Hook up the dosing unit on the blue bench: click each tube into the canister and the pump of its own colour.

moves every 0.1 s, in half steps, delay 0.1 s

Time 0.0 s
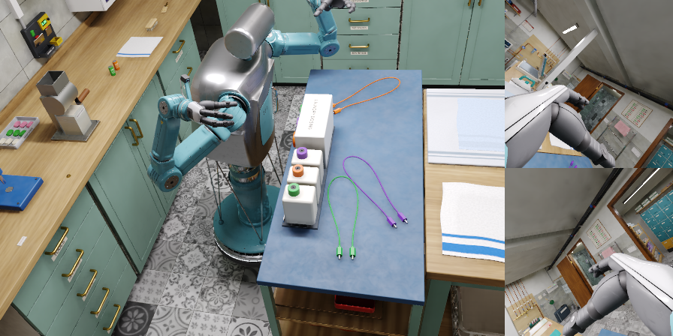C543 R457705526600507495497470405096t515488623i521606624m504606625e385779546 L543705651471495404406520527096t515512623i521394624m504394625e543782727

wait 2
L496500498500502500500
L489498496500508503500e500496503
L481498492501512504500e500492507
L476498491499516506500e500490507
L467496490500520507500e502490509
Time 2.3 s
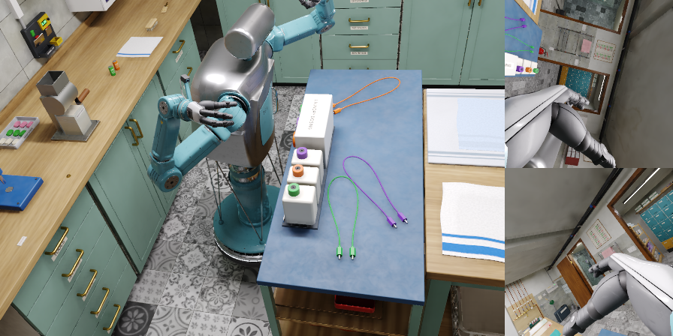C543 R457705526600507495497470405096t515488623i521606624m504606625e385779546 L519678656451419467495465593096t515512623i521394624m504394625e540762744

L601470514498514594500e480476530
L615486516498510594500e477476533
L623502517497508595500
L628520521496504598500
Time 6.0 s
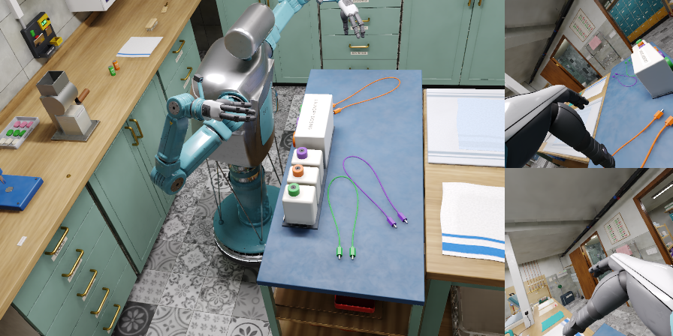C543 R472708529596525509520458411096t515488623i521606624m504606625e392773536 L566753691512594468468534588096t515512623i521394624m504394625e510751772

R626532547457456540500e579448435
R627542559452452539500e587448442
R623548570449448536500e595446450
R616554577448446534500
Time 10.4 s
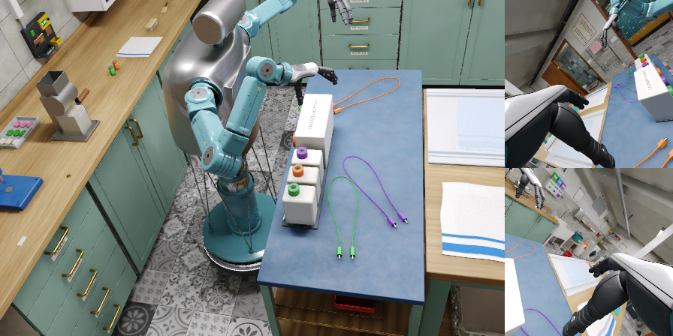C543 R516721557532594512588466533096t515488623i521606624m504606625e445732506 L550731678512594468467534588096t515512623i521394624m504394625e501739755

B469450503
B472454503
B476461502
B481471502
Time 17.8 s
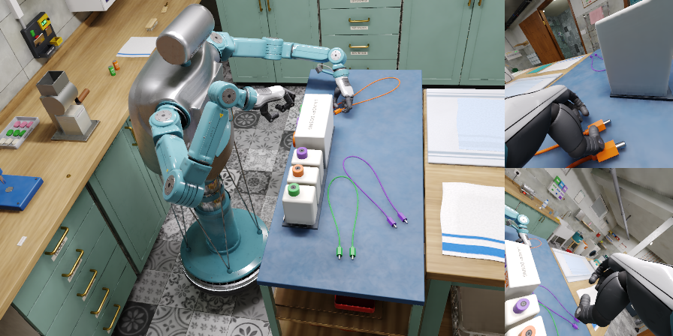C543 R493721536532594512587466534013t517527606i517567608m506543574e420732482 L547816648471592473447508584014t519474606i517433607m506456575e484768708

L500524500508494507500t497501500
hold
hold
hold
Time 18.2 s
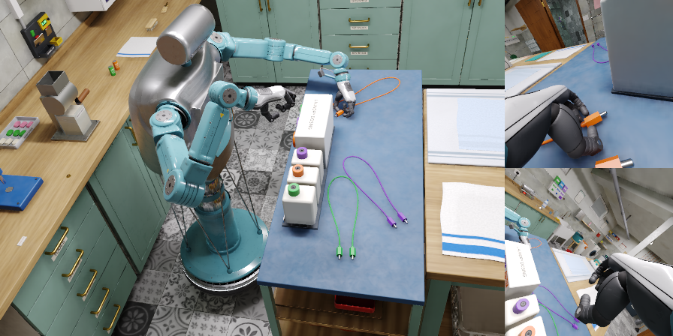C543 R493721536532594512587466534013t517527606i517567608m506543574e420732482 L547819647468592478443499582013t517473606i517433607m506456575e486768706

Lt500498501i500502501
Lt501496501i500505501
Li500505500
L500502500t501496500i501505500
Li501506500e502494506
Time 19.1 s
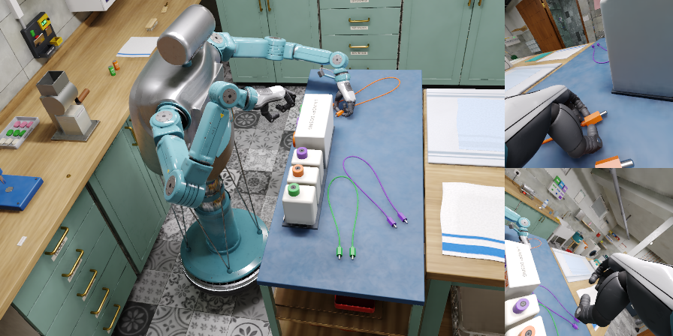C543 R493721536532594512587466534013t517527606i517567608m506543574e421733482 L547819647468592478443500582007t518470606i518439607m506456574e486767707

L500494500t502484493i503514493m500500497
L500486500t501488495i502511496m500500497
L503474500t501491496i502509497m500500497
L504466502m500500497
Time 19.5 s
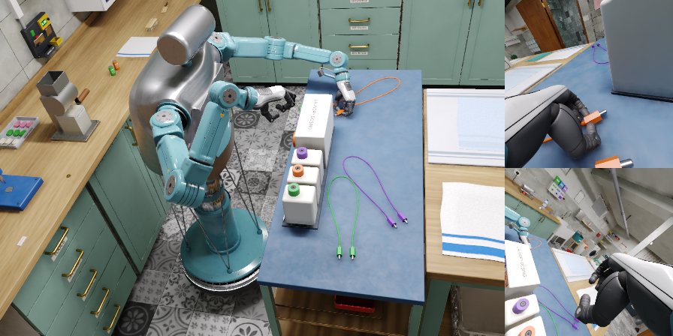C543 R493721536532594512587466534013t517527606i517567608m506543574e421733482 L547818647468592478443500582003t518467606i518441606m506456570e486767707

L508456504m500500497
L510448507
L510452507i501510495m500500497
L508464507
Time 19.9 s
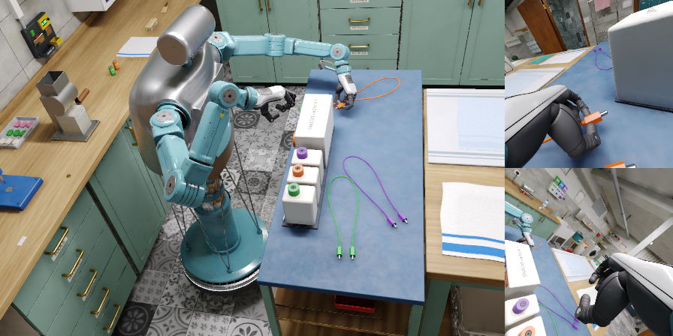C543 R493721536532594512587466534013t517527606i517567608m506543574e421733482 L549809648468592478443500582004t517467607i520441607m506456567e487764708

L505480504
Lm500499498
hold
hold
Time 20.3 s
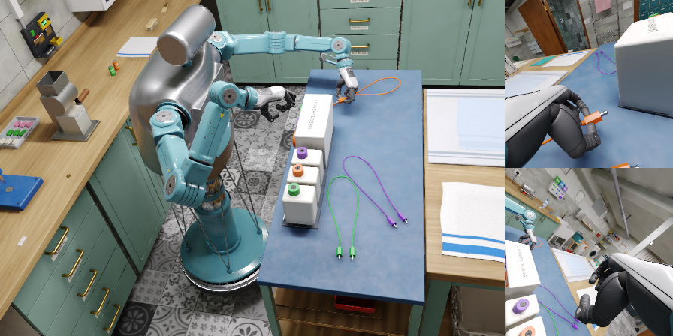C543 R493721536532594512587466534013t517527606i517567608m506543574e421733482 L550804649468592478443500582004t517467607i520441607m506456564e488761708

R504510512500494500500 L499486498502498506500
R509524526502488499500 L498468497506496515500
R519544546502480499500 L494440495511492524500
R526558561502476499500 L488418494513488530500
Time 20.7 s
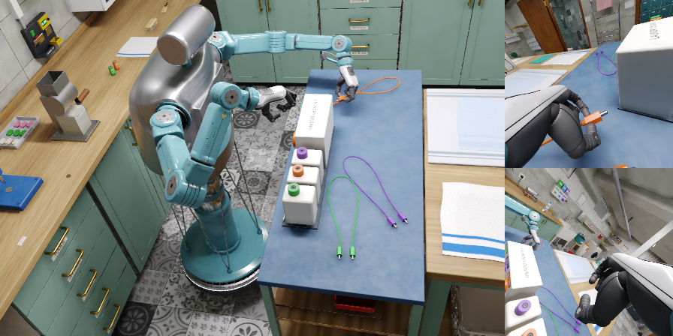C543 R494723539532594514586465538013t517527606i517567608m506543574e422734482 L549801649464591479442495581004t517467607i520441607m506455563e489760707

R528568569503472498500 L484406492514486532500
R526570568502472496500 L481406492516486531500t502488493i501512494
R525574566502472496500 L478406491517484530500i501511494m500499499e520444483
R525576563503472498500 L477406490519480528500t502491495i501509496e515446484
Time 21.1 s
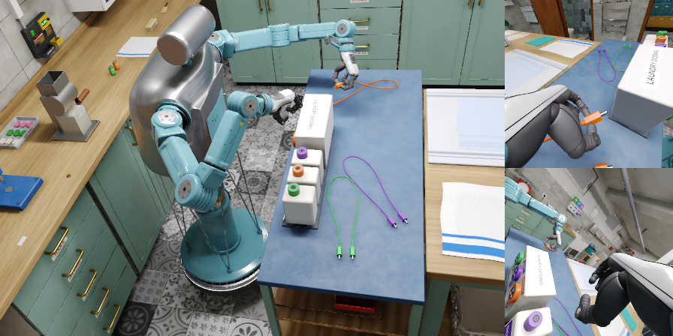C543 R500737552530593521577463553013t517527606i517567608m506543574e428742485 L545782647446583484438474574004t517467607i519441607m506455563e494750704

R522580559503472498500 L476406491518478527500t502488493i502512494e512448486
R521582552502472496500 L476408491517476525500t502486492i503514493e509448488
R516576538502474496500 L471408492516472521500t502483490i503516491e507454492
R510564523502474499500 L466410491516470518500t502487493i503512494e502456499
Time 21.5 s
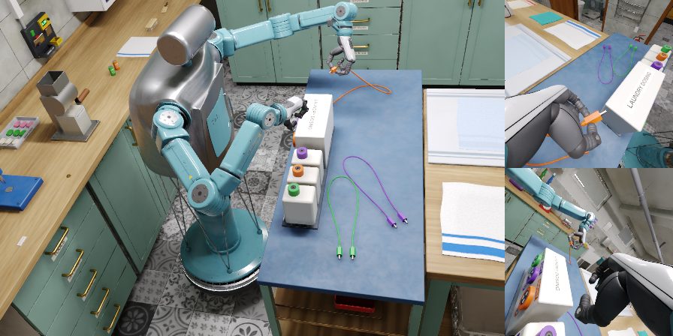C543 R505753565527592529563461567013t517527606i517567608m506543574e433752489 L540762646434573484434453558004t518467606i518441607m506454562e497739701

R504544509502480499500 L457412493515470516500t501490494i502510495e494454509
R502528503502486499500 L449416496514468515500e487448522
R501512502 L437428500511466514500t502491495e474448542
R500504500500498500500e500500500 L426442501510464513500t502490494e469462549
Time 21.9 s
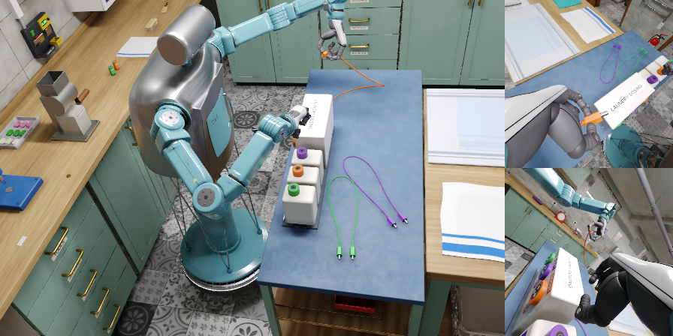C543 R506764569523591534552459575013t517527606i517567608m506543574e434758491 L531743644430567476430439537004t517467606i520441607m506454562e496729703

Re497494500 L415466504507464512500e464486555
L408490502506464511500t501487492i502513493e460502560
L411524492506462511500t502485491i503515492e459512559
L422546476504462509500t502482489i503517490
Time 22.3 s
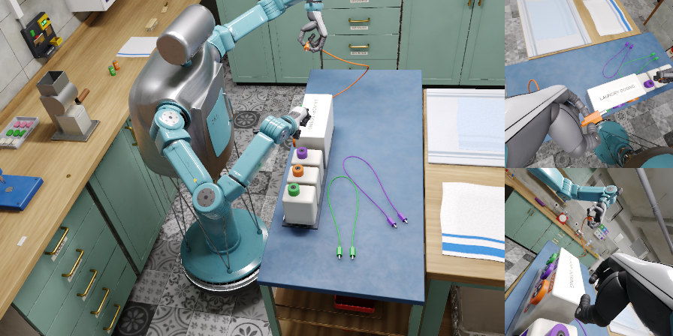C543 R506764569523591534551459576013t517527606i517567608m506543574e434758491 L513735644433563462428432514004t518467606i518441607m506454562e488724715

L432560464502464509500t502480488i504518488
L442566456499464508500t503478486i505520486
L451570452499462508500
L459572449499462508500
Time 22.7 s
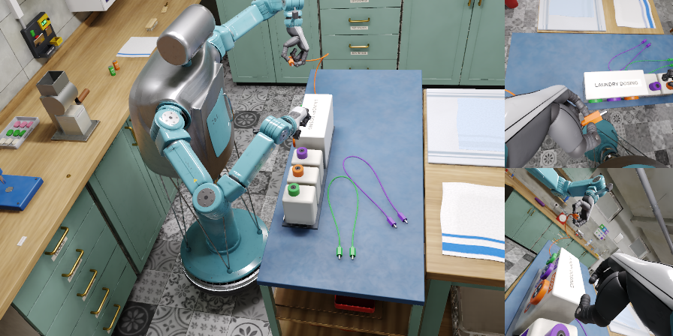C543 R506764569523591534551459576013t517527606i517567608m506543574e434758491 L499747636441561446431428493004t518467606i519441607m506454562e482728723

L462574446497462510500
L466574445497462510500
L469574446496462508500
L471576445496462508500
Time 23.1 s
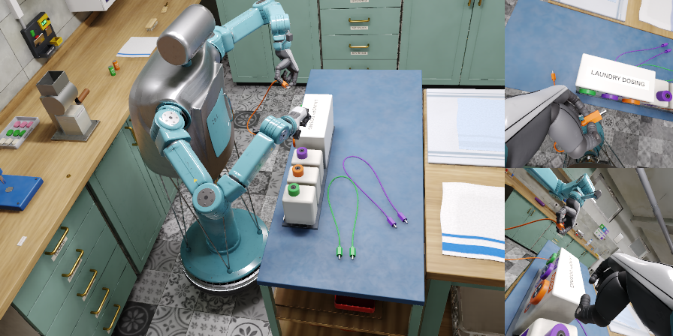C543 R506764569523591534551459576013t517527606i517567608m506543574e434758491 L491762625455557431440423476004t519466606i518441607m506454562e484733722

L472576443496462508500
L475572444496464508500
L481552459496472508500
L489532476496482505500
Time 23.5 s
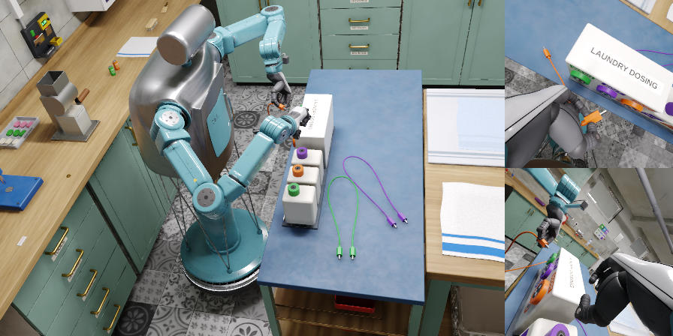C543 R506764569523591534551459576013t517527606i517567608m506543574e434758491 L485778612472552420453419464004t519466606i518441607m506454562e490740713

L494524485498488501500t502481488i505519487
L491522482498492501500t501485491i503516490m500500499e506550475
R500500500 L493522480500490503500t501489494i503513493m500500498e495608466
L497522482500488503500t500492496i502510495m500500499e484628462
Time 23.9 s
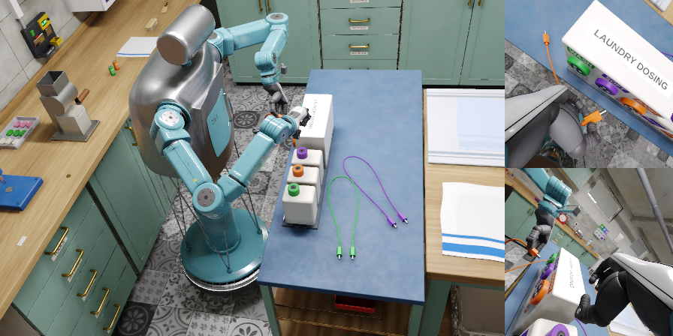C543 R506764569523591534551459576013t517527606i517567608m506543574e434758491 L483784607479550416459417461004t519466606i518441607m506454562e492747708

L497526482497486502500t500491495i501511494e471620459
L494538472495482504500t501488493i502513493m500500501e454634442
L490552460495476506500t501485491i503515491e433646425
L490562450494470509500t502482489i504518489e418634419
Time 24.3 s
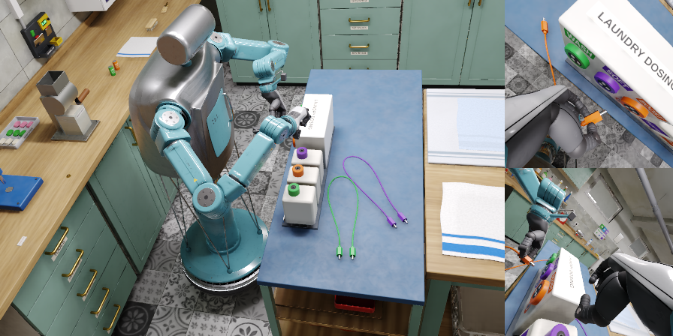C543 R506764569523591534551459576013t517527606i517567608m506543574e434758491 L482790603486548413465416459004t518467607i518441607m506454561e486774698

L494568442494466509500t502480488i504520487e411610422
L504566442494464509500t503479487i504521486m500501501e410586428
L515554451493462510500e416566436
L522536463492466509500e433546448
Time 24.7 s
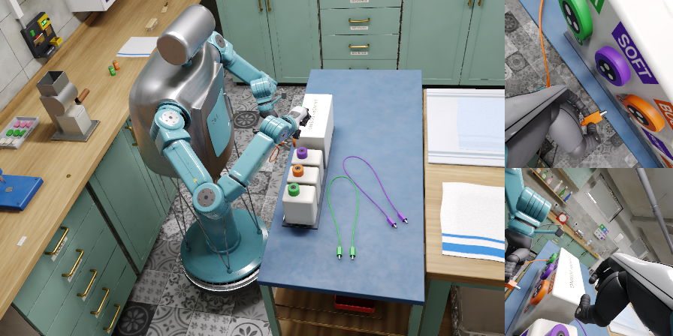C543 R506764569523591534551459576013t517527606i517567608m506543574e434758491 L482803591503544410481412456004t518467606i519441607m506454562e468798682

L522518479494476505500e455526461
L516506491497484502500e475512477
Lt502482489i504518488
L502500499t501486492i503515491m500499498
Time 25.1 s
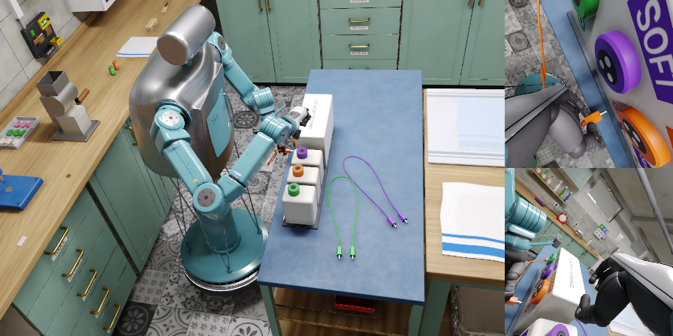C543 R506764569523591534551459576013t517527606i517567608m506543574e434758491 L487808586518541410494410458003t518467606i519441607m506455563e458805674

Lt500490495i502511494
Lt500492496i502510495m500499499
hold
hold
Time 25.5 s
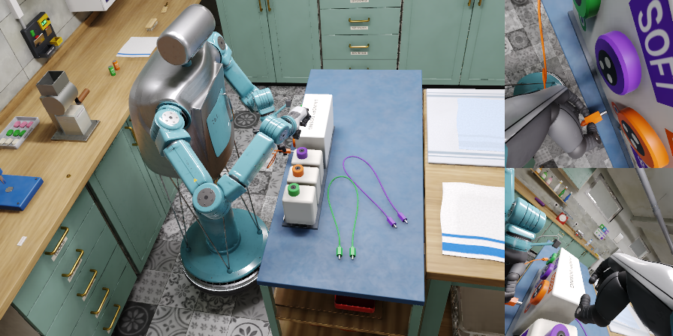C543 R506764569523591534551459576013t517527606i517567608m506543574e434758491 L487808586519540411494409458004t518467607i518441607m506454561e458805674

hold
hold
Lt501491495m500501501
hold
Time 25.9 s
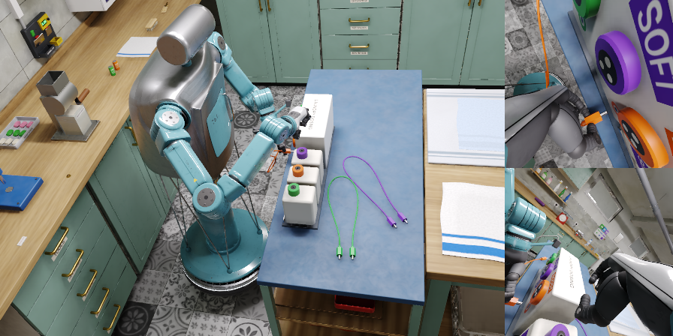C543 R506764569523591534551459576013t517527606i517567608m506543574e434758491 L487808586519540411494409458005t518467607i519441607m506454561e458805674

hold
hold
hold
hold
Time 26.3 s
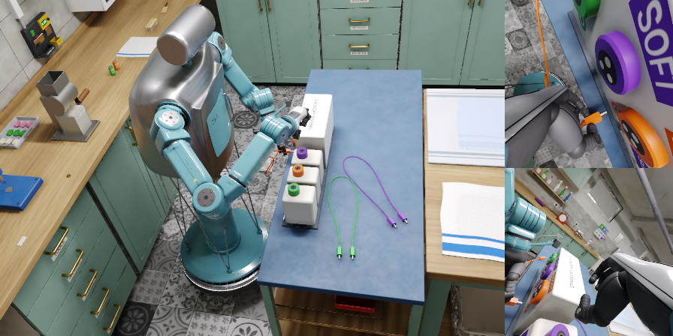C543 R506764569523591534551459576013t517527606i517567608m506543574e434758491 L487808586519540410494409458004t518467607i519441607m506455562e458805674

hold
hold
hold
hold
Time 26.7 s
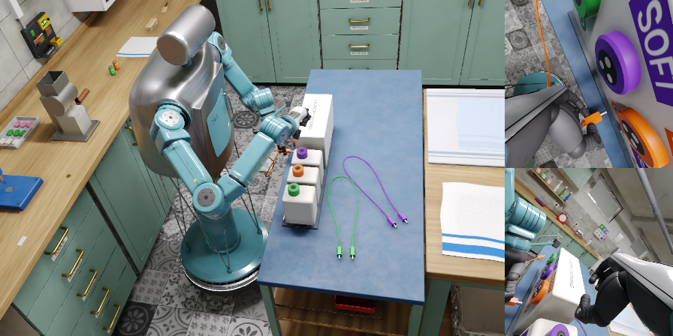C543 R506764569523591534551459576013t517527606i517567608m506543574e434758491 L487808586519540410494409458004t518467607i519441607m506455562e458805674

hold
hold
hold
hold
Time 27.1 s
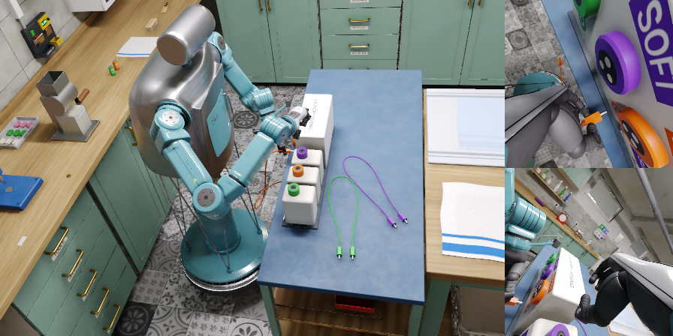C543 R506764569523591534551459576013t517527606i517567608m506543574e434758491 L487808586519540410494409458004t518467607i519441607m506455562e458805674

hold
hold
hold
hold
